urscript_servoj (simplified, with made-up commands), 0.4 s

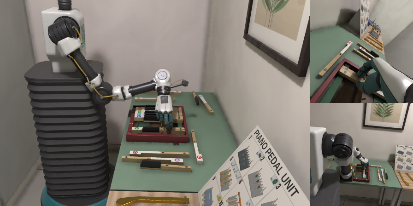R joints 26 2 82 -39 -101 88, 491 -365 60, 9 -7 -99, -12 -99 6, 14, tips 15 33 124, 24 61 125, 6 62 125, -10 42 56, -22 42 51. Torso joints 354. Base. Camera 327 -1432 665, 8 91 -42, 100 -8 2
servoj([0.4542, 0.0428, 1.4244, -0.6875, -1.7713, 1.5352])
rq_move(218)
set_thumb([0.015, 0.033, 0.124])
set_index([0.024, 0.061, 0.125])
set_middle([0.006, 0.062, 0.125])
set_ring([-0.010, 0.042, 0.056])
set_little([-0.022, 0.042, 0.051])
set_torso([0.354])
set_base([0.000, 0.000, 0.0000])

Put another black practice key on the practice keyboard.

servoj([0.4582, 0.0447, 1.4323, -0.6871, -1.7806, 1.5269])
rq_move(214)
set_thumb([0.015, 0.032, 0.124])
set_index([0.024, 0.062, 0.125])
set_ring([-0.010, 0.041, 0.061])
set_little([-0.022, 0.041, 0.055])
